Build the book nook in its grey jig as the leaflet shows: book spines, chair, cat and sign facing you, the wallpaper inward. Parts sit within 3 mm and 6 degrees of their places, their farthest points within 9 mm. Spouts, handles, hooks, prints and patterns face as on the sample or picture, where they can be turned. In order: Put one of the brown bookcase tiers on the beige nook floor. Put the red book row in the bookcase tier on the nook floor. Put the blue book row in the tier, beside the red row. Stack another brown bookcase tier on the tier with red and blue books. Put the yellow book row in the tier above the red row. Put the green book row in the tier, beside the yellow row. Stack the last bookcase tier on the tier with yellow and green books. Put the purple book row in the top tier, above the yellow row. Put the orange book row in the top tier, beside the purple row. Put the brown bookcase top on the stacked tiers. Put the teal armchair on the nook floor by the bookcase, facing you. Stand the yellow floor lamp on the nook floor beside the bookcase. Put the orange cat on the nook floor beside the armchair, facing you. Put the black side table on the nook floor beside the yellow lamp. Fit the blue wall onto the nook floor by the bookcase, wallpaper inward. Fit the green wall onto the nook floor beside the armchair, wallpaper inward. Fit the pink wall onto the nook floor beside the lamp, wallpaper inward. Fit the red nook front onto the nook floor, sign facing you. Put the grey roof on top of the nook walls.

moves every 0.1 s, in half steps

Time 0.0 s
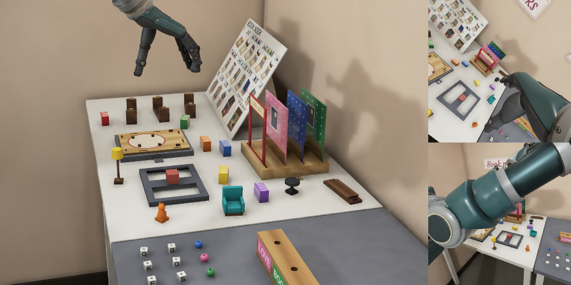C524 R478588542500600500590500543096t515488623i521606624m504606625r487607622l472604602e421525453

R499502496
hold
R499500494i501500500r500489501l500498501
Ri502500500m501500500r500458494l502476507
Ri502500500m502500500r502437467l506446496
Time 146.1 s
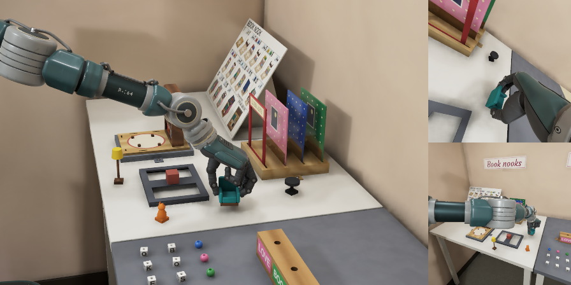C524 R512655536500600500600500503041t514519624i524574625m506574625r490541557l478541552e414576517

R447476566502530500500e488478473
R440476577502536502500r500501499l500501499
R437472582500538500500
R436472584500538500500
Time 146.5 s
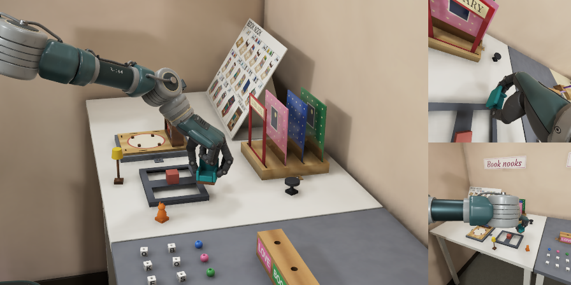C524 R502650550500600500598500481041t514519624i524574625m506574625r490542556l478542551e411571512

R436474584502538500500
R436476586502540500500e522496529
R436482586500540500500
R436484588500538502500
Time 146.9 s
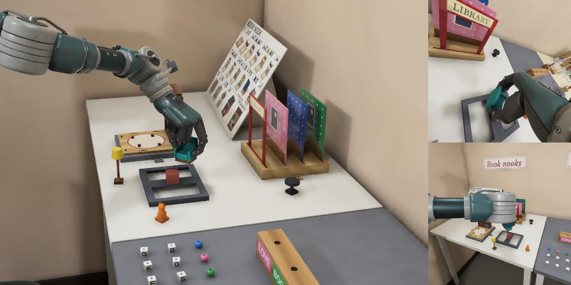C524 R487645570502600501587499451041t514519624i524574625m506574625r490542556l478542551e415571517

R434490588500538502500
R434494588500538502500
R439498591502538502500e534516579
R443502594502540502500e534512589
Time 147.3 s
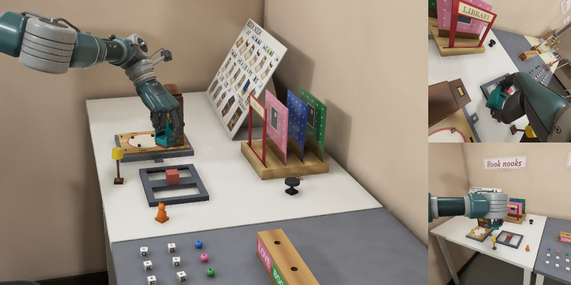C524 R475644586502600501572500431041t514519624i524574625m506574625r490542556l478542551e421574530

R450502596500540500500e530516599
R458506599500538500500e523526609
R468510601500538500500e514530614
R473512603500538500500e505532618
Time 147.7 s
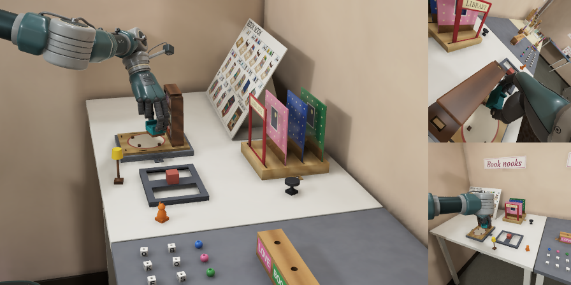C524 R466646610502600501546500411041t514519624i524574625m506574625r490542556l478542551e426579553

R477512593500534500500e496528610
R483512578500528500500e491520596
R488514553500520500500
R492516529500510498500
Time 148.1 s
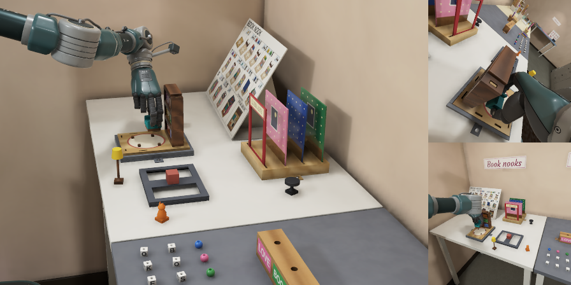C524 R463649625502600500528500404041t514519624i524574625m506574625r490542556l478542551e425584573

R495512513500504498500
hold
hold
hold
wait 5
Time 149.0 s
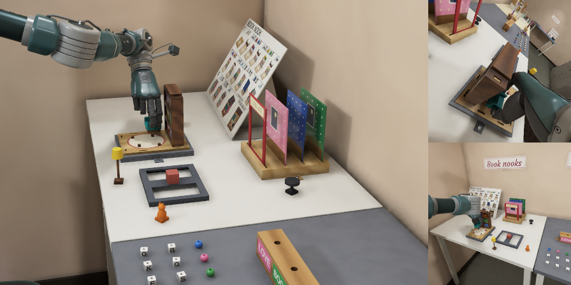C524 R463650625503600501527500404041t514519624i524574625m506574625r490542556l478542551e424585575

R498500498
R498502498
hold
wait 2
Rt503526494i498487497m500488497r499501499
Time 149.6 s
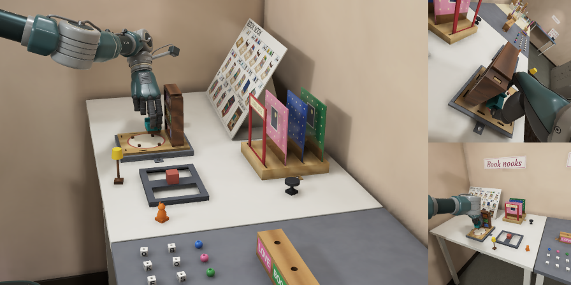C524 R463650625503600501527500404041t514519624i524574625m506574625r490542556l478542551e424585575

hold
hold
hold
hold
R496504501500502500500
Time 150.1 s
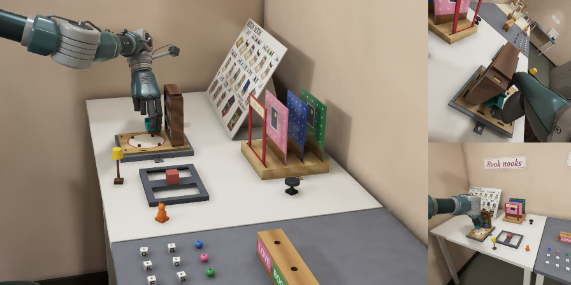C524 R463650625503600501527500404041t515519624i523574625m506574625r489543556l478542551e424585575

R494508501500504500500
R496510501
R498508500500502498500
R498508500
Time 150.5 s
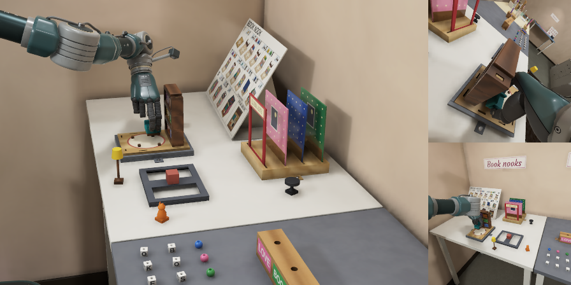C524 R462652625503600501525500403041t515519624i523574625m506574625r489543556l478542551e423586575

R498508500
R498508502
R498508502
R498510502
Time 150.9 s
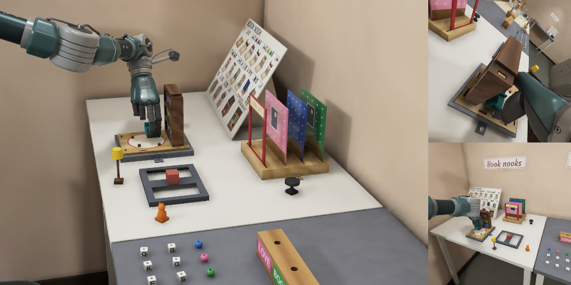C524 R462654625503600501525500403041t515519624i523574625m506574625r489543556l478542551e423587576

R498510502t501525494
hold
hold
R498504502
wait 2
R498502502t501513498i500493499m500494499
R498498502t501500500i500499500m500499500
Rt500499500i500501500m500501500
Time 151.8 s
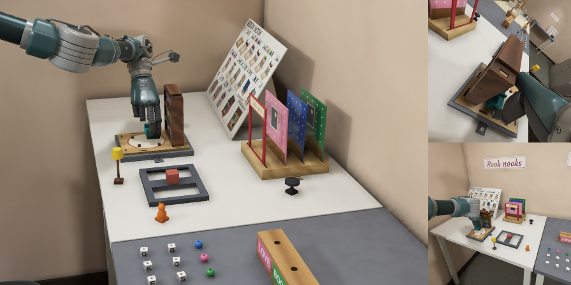C524 R462655625503600501525500403042t514518624i523575625m506575625r489543556l478542551e423588576

Rt500499500i500502500m500502500
Rt500499500i500502500m500502500
Rt500498500i500503500m500503500
Rt500493500i500507500m500507500r500498504l501499503
Rm500506500r500499504l500499503
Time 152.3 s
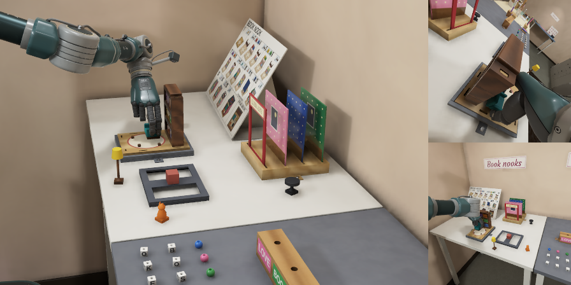C524 R462655625503600501525500403054t514513624i523581625m506581625r490542558l478541552e423588576

Rt501496500i500504500r500498507l501498506
Rl500499503
Rr500500504l500500503
R498496502r500500502l500500502
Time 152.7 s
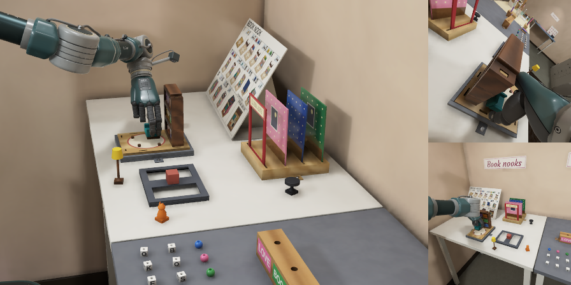C524 R462655625503600501525500403058t515510624i523583625m506583625r490541563l478540556e423588576

R498482502r500500502
R498464500
R498448498r500500502l501500501
R495442493e513468487
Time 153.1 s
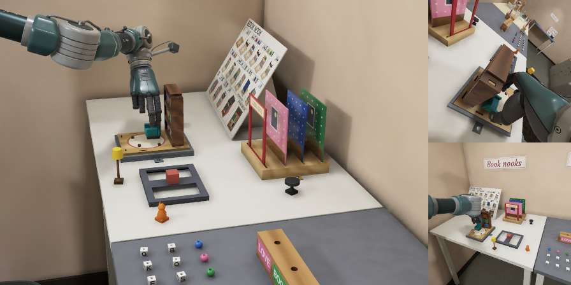C524 R462646625504600501525500403058t515510624i523583625m506583625r490541566l478540559e424585574

R490456469e516460463
R481476445500498502500l500499501e515464440
R476486423500496502500e513460423
R473486410499496504500t500503500i500497500m500497500e511438414
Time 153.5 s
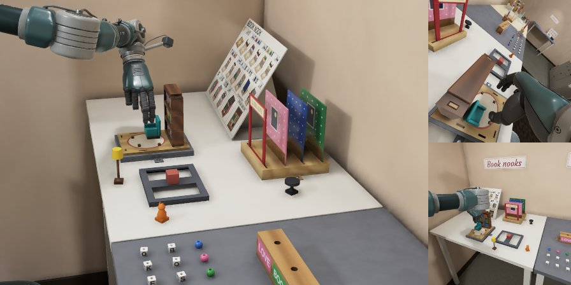C524 R459641612503600501527500404058t515510624i523583625m506583625r490541566l478539560e427576562

R470484403499496504500t500505500i500495500m500495500e505430413
R470484403499496504500t500505500m500495500l501500500e494446407
R472488402499496504500t500505500i500496500m500496500e484472406
R474490402499494504500i500498500e476480405
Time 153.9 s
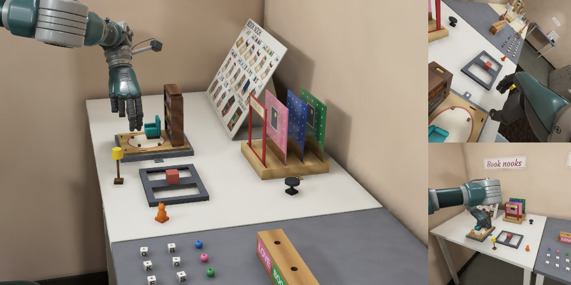C524 R453638590501600501530501405047t515516624i523578625m506578625r490541566l479539560e426565541

R477490401t501511499i500494500m500494499r500500498l500500498
R478490405498498502500t500501500i500499500m500499500r500499500l501500500
R480492416l500500501
R482496431r500500501l500500501
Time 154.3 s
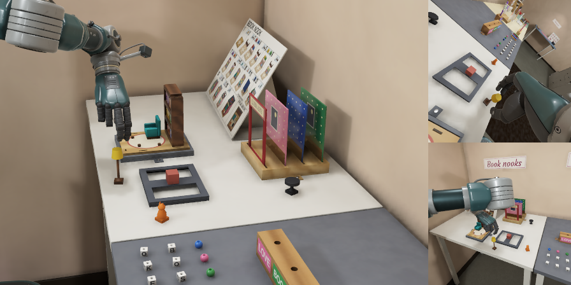C524 R448636570500600500532500405042t515519624i523576625m506576625r490540566l479539560e418562522

R488502452
R491506474e486496479
R496506491e495496493
hold
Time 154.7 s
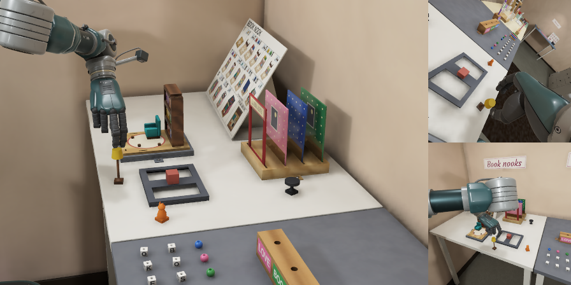C524 R447637564500600500532500405044t515518624i523576625m506576625r490540566l478539560e415561516

hold
hold
hold
R497510505500502500500
R496522507500504500500
